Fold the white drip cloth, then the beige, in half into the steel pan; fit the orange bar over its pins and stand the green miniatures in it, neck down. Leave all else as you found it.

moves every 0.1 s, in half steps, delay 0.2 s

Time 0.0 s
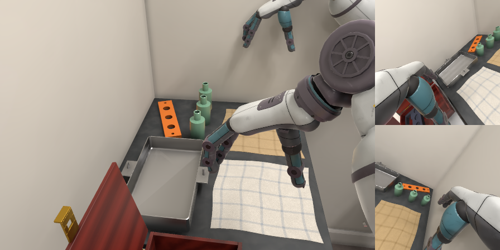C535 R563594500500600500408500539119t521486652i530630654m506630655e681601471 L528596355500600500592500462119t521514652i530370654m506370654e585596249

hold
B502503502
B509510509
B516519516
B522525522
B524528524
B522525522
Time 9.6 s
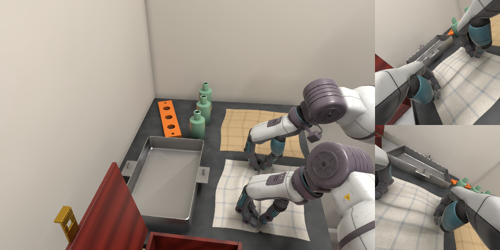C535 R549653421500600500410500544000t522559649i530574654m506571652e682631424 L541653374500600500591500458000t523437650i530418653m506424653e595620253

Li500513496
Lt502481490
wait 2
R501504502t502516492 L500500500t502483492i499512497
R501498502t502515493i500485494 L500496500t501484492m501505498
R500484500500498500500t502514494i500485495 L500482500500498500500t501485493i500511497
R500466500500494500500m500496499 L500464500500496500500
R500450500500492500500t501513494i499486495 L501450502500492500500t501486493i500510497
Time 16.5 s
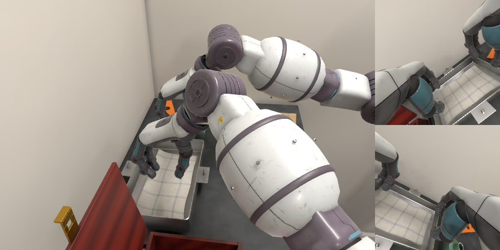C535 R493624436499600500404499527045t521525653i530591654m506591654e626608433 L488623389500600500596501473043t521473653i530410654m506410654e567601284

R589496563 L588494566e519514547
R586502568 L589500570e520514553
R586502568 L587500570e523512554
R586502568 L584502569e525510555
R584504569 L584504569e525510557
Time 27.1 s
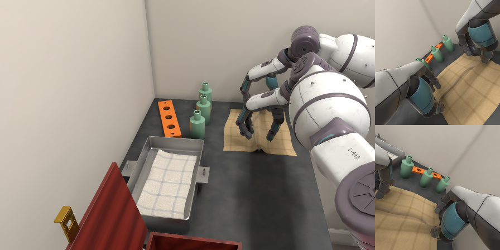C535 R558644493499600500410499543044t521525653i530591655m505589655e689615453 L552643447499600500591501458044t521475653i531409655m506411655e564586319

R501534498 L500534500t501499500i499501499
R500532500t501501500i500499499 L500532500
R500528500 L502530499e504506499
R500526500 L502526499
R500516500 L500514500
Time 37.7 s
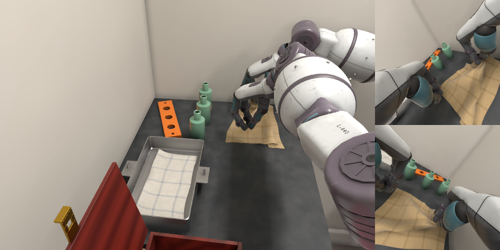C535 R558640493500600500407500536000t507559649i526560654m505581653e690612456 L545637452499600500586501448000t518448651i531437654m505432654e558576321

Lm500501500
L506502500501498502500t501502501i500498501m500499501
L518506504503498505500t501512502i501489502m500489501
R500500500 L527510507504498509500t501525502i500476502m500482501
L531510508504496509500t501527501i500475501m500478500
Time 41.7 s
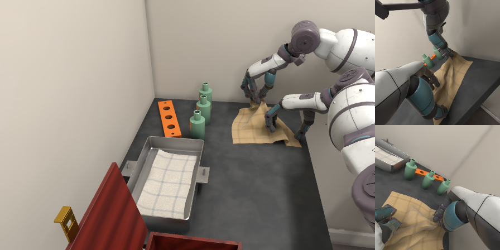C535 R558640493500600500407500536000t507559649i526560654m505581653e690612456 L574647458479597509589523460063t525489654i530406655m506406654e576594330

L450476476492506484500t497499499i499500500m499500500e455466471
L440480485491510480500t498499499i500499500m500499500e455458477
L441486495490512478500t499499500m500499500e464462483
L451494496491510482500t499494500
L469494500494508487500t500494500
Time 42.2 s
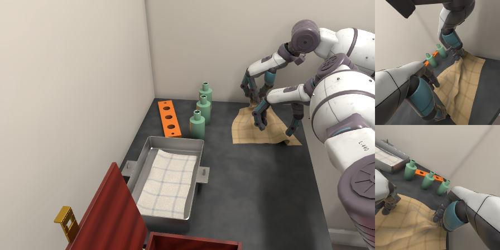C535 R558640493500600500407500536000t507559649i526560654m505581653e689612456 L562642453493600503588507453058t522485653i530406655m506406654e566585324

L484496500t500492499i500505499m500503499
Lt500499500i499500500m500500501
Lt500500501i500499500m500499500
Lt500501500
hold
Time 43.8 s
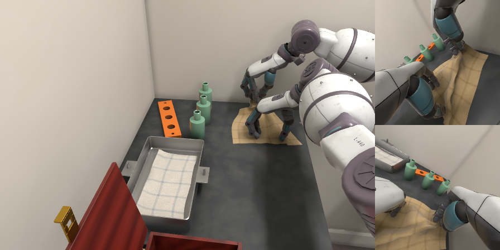C535 R558640493500600500407500536000t507559649i526560654m505581653e689612456 L563652457500600500592500461054t521479653i530405654m506405654e572589330

hold
hold
L500508500500500500500
L500506500499500498500
hold
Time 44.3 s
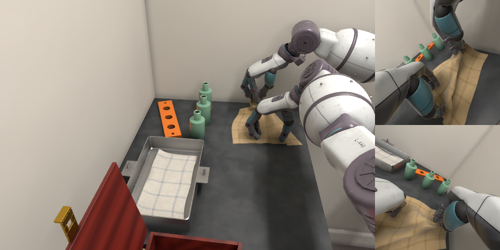C535 R558640493500600500407500536000t507559649i526560654m505581653e690612456 L563652457500600500592500461054t521479653i530405654m506405654e572589330

Lt501498500i500501500m500501500
Lt501495500i500504500m500504500
hold
Lt500495500i500504500m500504500
Lt500495500i500505500m500505500
hold
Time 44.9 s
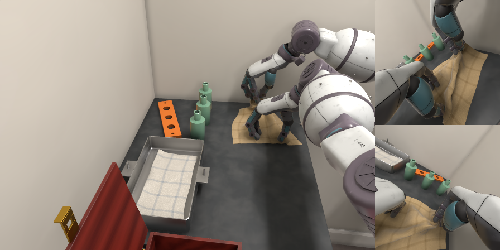C535 R558640493500600500407500536000t507559649i526560654m505581653e689612456 L563652457501600500592500461049t521476653i530406654m506407654e572589330

Lt500495500i500505500m500505500
Lt500494500i500505500m500505500
Lt500494500i500505500m500505500
Lt500493499i500505500m500505500
Lt501498499i500505500m500505500
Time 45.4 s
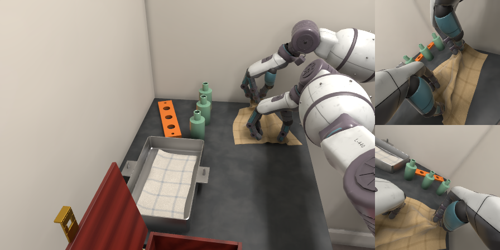C535 R558640493500600500407500536000t507559649i526560654m505581653e689612456 L563652457501600500592499461042t521474654i530411655m506412655e572589330

Li500506500m500502500
Li500506500m500500499
Li500507500m500499500
Li500508499
Li500509499
Li500510499
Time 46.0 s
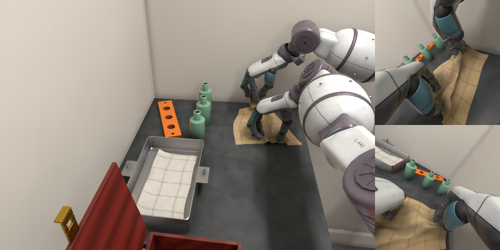C535 R558640493500600500407500536000t507559649i526560654m505581653e689612456 L562652457500600501592500461036t522472653i530417656m506414654e572589330

Li500509499
Li500511498
Li500511498
Li500510499
Li500508499
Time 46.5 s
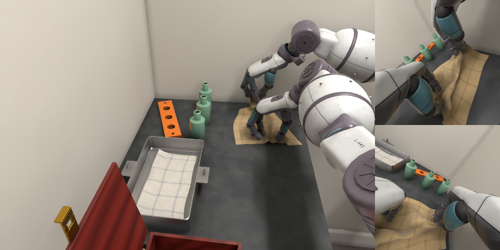C535 R558640493500600500407500536000t507559649i526560654m505581653e689612456 L562652457500600501592500461034t522472653i530422656m506414655e572589330

Li500508499
Li500510499
Li500510498
Lt500498500i500508498m500501500
Lt501486498i499513495m500505499
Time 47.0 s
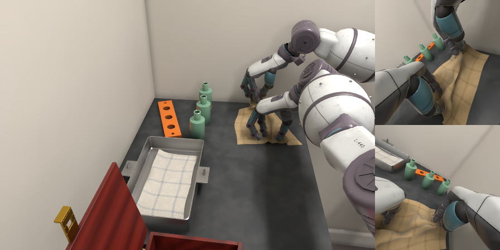C535 R558640493500600500407500536000t507559649i526560654m505581653e689612456 L562652457500600501592500461030t522472653i530430657m506414655e572589330

Lt502476494i499517492m500509497
Lt503470491i498521491m500512497
Lt502478493
Lt502483494i498513494m500506499
Lt503482494i497514493m500504499
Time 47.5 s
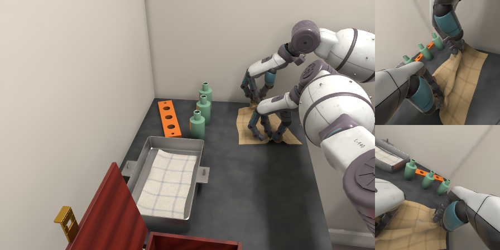C535 R558640493500600500407500536000t507559649i526560654m505581653e690612456 L563653457501600500592499461000t522454649i531445652m506424652e572589330

Lt504481493m500504499
Lt505480493m500504499
Lt505480493m500504500
Lt505480493i499517492
Lt505480493m500502500
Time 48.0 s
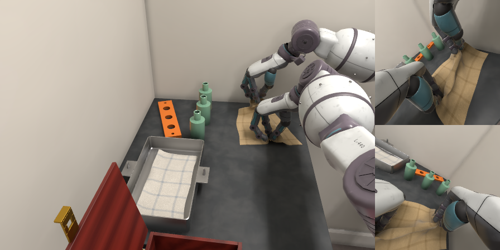C535 R558640493500600500407500536000t507559649i526560654m505581653e689612456 L563653457501600500592499460000t519452650i529443653m506430650e572589330

Lt505479493m500502500
Lt506479492
Li499517492
L500500500t505481493i499516493
L500496500t505482493i499515493
L500482500t505483494
L500468500i499514494
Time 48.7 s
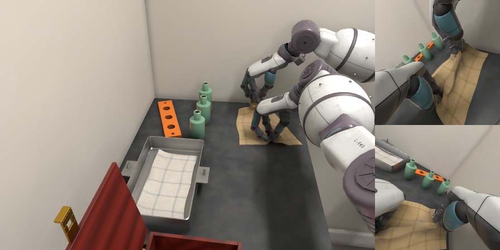C535 R558640493500600500407500536000t507559649i526560654m505581653e689612456 L563652457501600500592499461000t519451651i529442653m506433651e572589330

L500462500i499513494
L500468500t505483494e488484503
L500482500i501514494
hold
L500502500i503511494
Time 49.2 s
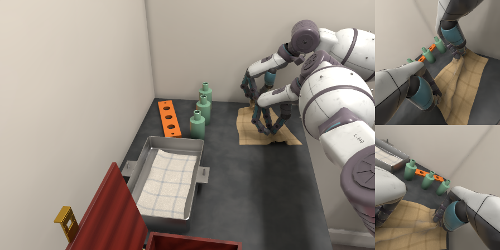C535 R558640493500600500407500536000t507559649i526560654m505581653e689612456 L563645457501600500592499460000t517452651i526441653m506434651e570586330

Lt505501502i504495501m500497503
Lt504500503m500498504
Lt503501502i501496501m500500503
L502500499500498500500t502506501i500487502m500495501
L504500499500496500500t501509500i500492499m500491500
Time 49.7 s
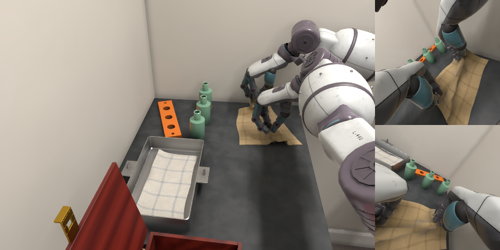C535 R558640493500600500407500536000t507559649i526560654m505581653e689612456 L563645457501600500592499461000t519452652i530437654m506432654e570586330

L506502498500494500500t501511500i500488499m500488500
L506502498498494501500t500511500i500489499m500489500
L508502498499492502500t500511500i500487501m500489500
L508500498501492502500t500511500i500488501m500489500
L507502496500494500500t500511500i500489500m500489500
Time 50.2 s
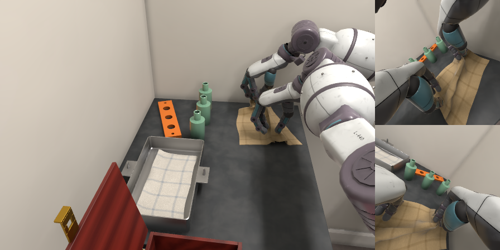C535 R558640493500600500407500536000t507559649i526560654m505581653e689612456 L564645456501600500593499464022t521463653i530421654m506420655e571587331

L505502497500494500500t500512500i500489500m500489500
L505502497500492500500t500510500i500491500m500491500
L506502498498492501500m500495500
L506500498498494501500
L508500498501494502500
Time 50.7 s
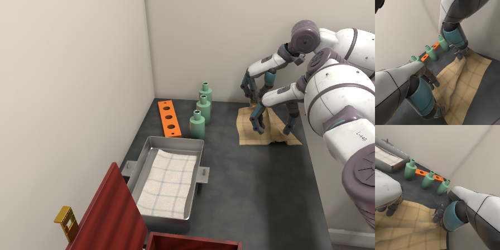C535 R558640493500600500407500536000t507559649i526560654m505581653e689612456 L565645456500600500596500471059t521482653i530402655m506402655e573588332

L508500498501492502500
L508502498500492500500
L506504498498494501500
L504510499498496501500
L502514499
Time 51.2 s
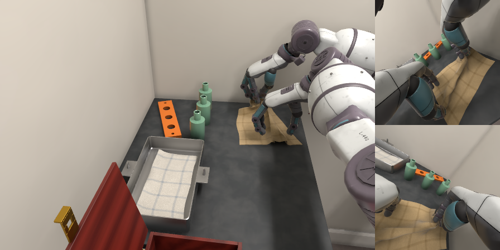C535 R558640493500600500407500536000t507559649i526560654m505581653e689612456 L567645455500600500597500477062t521483653i530401655m506401655e574589334

L499516498
L500516500
L500514500
L500516500e500500500
L499516498
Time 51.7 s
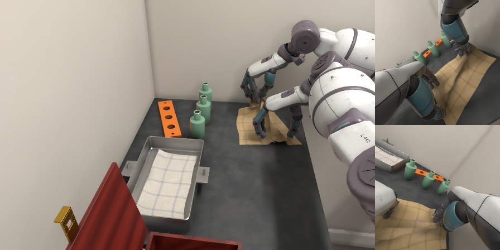C535 R558640493500600500407500536000t507559649i526560654m505581653e689612456 L567648455499600499598500479062t521483653i530401655m506401655e576590334

L499516498
L500514500
L500512500
hold
L500508500t501502500i500497499m500497500
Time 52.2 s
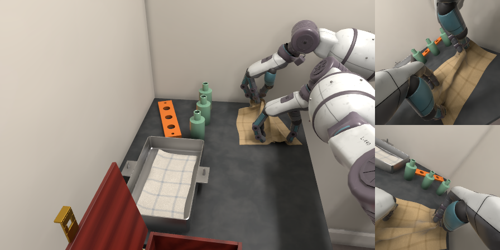C535 R558640493500600500407500536000t507559649i526560654m505581653e689612456 L567652455499600499598501479062t521483653i530401655m506401654e576591334

L496508501t501505500i500495499m500494500
L494508502t501504501i500497500m500496501
L492508502t501507500i500496500m500492501
L494508502t501505500i500499500m500493501
L494508502t501508500i500495500m500489501
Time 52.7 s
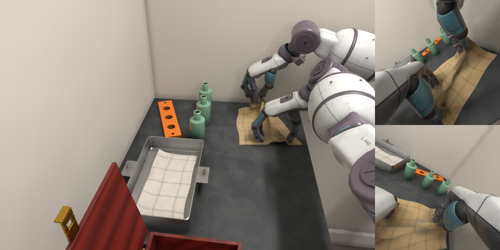C535 R558640493500600500407500536000t507559649i526560654m505581653e690612456 L567652455499600499598500479066t521485653i530397654m506400654e576591334

L492508502t501505500i500498500m500491501
L490508501t502509500i500494500m500488501
L492508500t502506500i500499500m500491501
L492508500t502508500i500495500m500486501
L492506502t501505500i500498500m500490501
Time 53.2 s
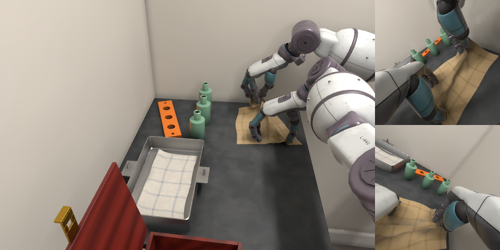C535 R558640493500600500407500536000t507559649i526560654m505581653e689612456 L566652455499600499598501478076t521491653i530393654m506396654e576591334

L492506502t501508500i500494501m500486501
L490508501t501505500m500489501
L490508501t501507499i500493500m500485500
L490508501t500503500i499494499
L490506501t499505500i499491499m501484500
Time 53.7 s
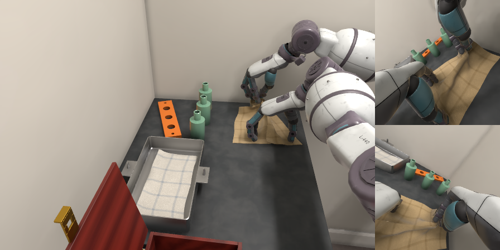C535 R558640493500600500407500536000t507559649i526560654m505581653e689612456 L564652456499600500598501479094t522501653i530387655m506387654e576591334

L492506500i500495500
L492506500t499506499i500496500m500487499
L492506500t499506499
L492506500t499509498i500496500m500489499
L494504500m500494499
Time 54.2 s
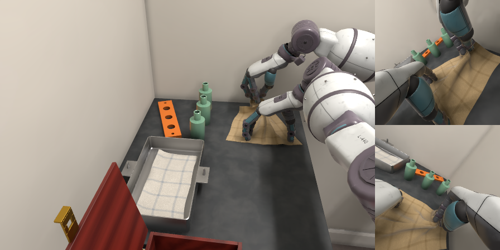C535 R558640493500600500407500536000t507559649i526560654m505581653e689612456 L562652456499600500598501479114t522507653i529377654m506370654e576590335

L492504500t499507498i501494499m500492499
Lt500501500i501495498m499496499
L496504501t500499501i501495498m499499500
Lm499502500
Li500494498m500503501
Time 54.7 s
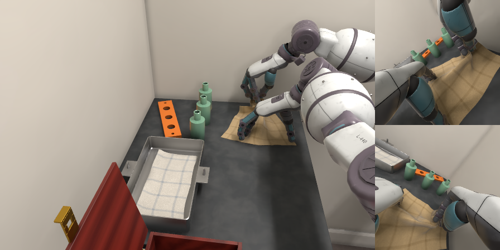C535 R558640493500600500407500536000t507559649i526560654m505581653e689612456 L561653456499600500598501479119t521516651i530373654m506362653e576590335

L500498500m500504501
L500488500t500499500i501494498m500505501e492490500
L500478500i500499500m500505501
L500476500i500502501m500503500
L499482498500502500500t500492501i500506502m500505500
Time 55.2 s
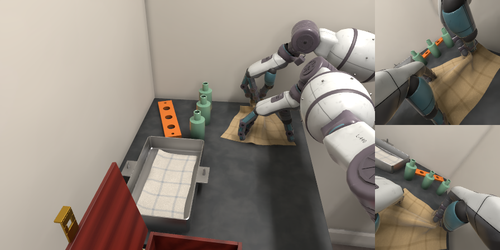C535 R558640493500600500407500536000t507559649i526560654m505581653e689612456 L561652456499600500598501479119t521514652i530367652m506366654e575589335

L498486499500506500500t500488502i500509502m500508500
L495488497500510500500t500487501i500510501m500510500
L495490497499512498500t500489500i500508499m500511500
L495490495499512498500t500489500m500511500
L495490495502510499500t500489500i500505499m500511500
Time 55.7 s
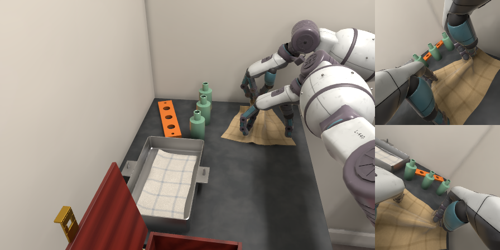C535 R558640493500600500407500536000t507559649i526560654m505581653e689612456 L560647456499600500597501475104t521502653i530379656m506377654e573587333

L495490495502510499500t500489500i500507500m500510500
L495490495500512500500t500495500i500510500m500510500
L495488497500512500500t500497500i500510500m500510500
L495490497500510500500t500497500i500510500m500505500
L493490496500510500500i500505500m500505500
